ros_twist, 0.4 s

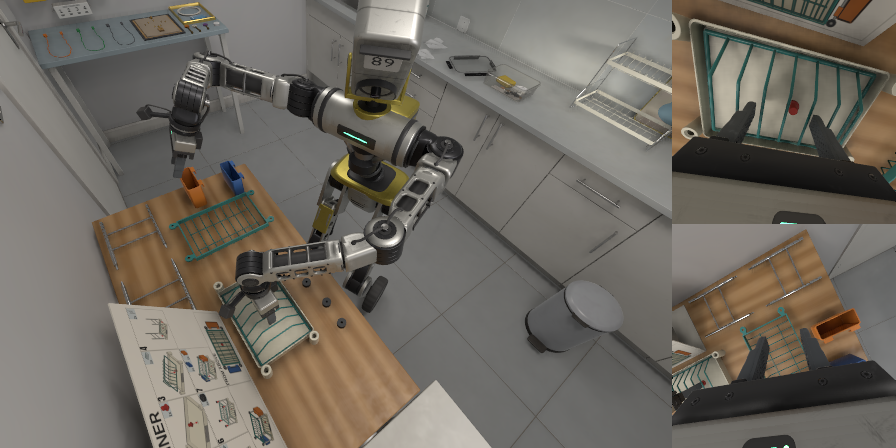R 426 -365 252, 35 -24 -91, -57 -82 0, 44. L 546 13 55, -1 0 -100, -34 -94 0, 76. Base. Camera 739 303 852, -54 -28 -79, -55 84 7

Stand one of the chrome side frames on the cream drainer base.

right_twist: {linear: {x: 0.000, y: 0.000, z: 0.000}, angular: {x: 0.00, y: 0.00, z: 0.00}}
right_gripper: {position: 0.044}
left_twist: {linear: {x: -0.001, y: 0.002, z: 0.029}, angular: {x: 0.00, y: 0.00, z: 0.00}}
left_gripper: {position: 0.076}
cmd_vel: {linear: {x: 0.000, y: 0.000}, angular: {z: 0.000}}
